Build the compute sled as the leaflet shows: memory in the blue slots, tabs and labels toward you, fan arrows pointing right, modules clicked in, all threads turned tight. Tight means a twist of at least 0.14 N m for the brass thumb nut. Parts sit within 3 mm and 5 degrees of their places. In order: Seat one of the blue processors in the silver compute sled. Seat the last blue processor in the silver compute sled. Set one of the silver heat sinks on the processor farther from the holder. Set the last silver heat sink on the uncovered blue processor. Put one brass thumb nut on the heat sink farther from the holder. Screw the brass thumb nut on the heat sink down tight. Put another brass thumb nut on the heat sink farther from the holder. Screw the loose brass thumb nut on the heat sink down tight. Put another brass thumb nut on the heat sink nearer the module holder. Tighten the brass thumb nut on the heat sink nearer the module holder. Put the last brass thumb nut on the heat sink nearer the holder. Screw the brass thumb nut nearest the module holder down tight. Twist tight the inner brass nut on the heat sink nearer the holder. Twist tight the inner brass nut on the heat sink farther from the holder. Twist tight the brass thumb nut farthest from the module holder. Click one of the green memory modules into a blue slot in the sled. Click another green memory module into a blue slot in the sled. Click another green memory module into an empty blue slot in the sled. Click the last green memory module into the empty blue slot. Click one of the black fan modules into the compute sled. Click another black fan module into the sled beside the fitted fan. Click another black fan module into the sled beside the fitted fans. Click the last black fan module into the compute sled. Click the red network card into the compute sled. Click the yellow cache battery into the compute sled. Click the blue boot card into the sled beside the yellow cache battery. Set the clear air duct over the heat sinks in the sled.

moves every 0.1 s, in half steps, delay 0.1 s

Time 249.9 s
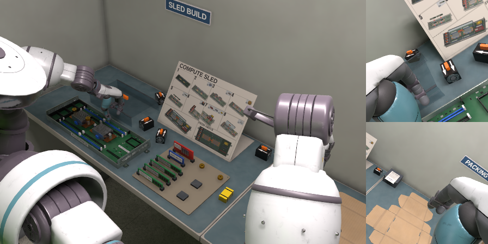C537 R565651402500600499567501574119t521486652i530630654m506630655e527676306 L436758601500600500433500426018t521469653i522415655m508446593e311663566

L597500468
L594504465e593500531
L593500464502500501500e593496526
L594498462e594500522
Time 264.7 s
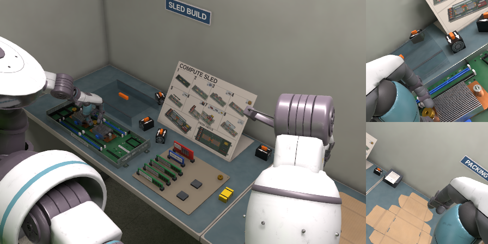C537 R565651402500600499567501574119t521486652i530630654m506630655e527677306 L409767602500600500433500426003t515459653i530426655m509444592e289667554

Lt500485498
L501502503i500511497
Lt496499499i504498500
Lt495502500i506495501
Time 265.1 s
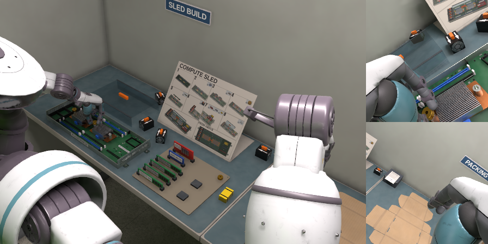C537 R565651402500600499567501574119t521486652i530630654m506630655e527677306 L409767602499600500433500426000t508454653i536433654m509444592e289667554

Lt497503500i504494501
Lt503506500i498492500
Lt511508500i490492500
Lt515508500i486492500
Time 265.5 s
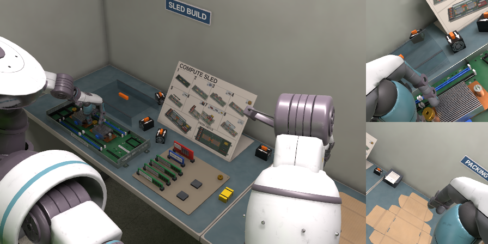C537 R565651402500600499567501574119t521486652i530630654m506630655e527677306 L409768603499600500433500426004t507458653i538425655m509444592e290667554

Lt513505500i488497500
Lt507498499i493503499
Lt503490498i498510498
Lt502487497i501513497
